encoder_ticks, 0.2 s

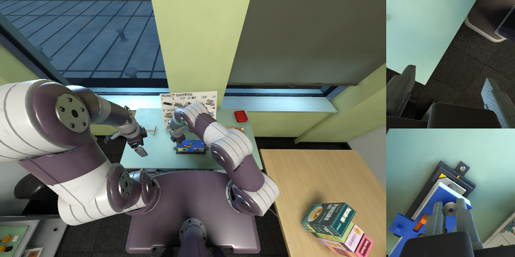R joints -40 54 29 68 0 29 -96, 407 100 110, 0 0 -100, 70 71 0, 18. L joints 14 -7 20 135 0 33 -85, 275 246 348, 0 0 -100, -94 -33 0, 94. Torso joints 834. Base. Head 0 58. Camera 11 2 916, 53 0 -85, 0 -100 0
1597,2660,2383,2823,2053,2375,957,18,2213,1964,2273,3586,2047,2419,1083,94,834,0,0,2048,2049,2704

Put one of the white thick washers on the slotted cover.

1595,2663,2384,2822,2053,2372,960,0,2213,1964,2273,3586,2047,2419,1083,94,834,0,0,2048,2048,2704
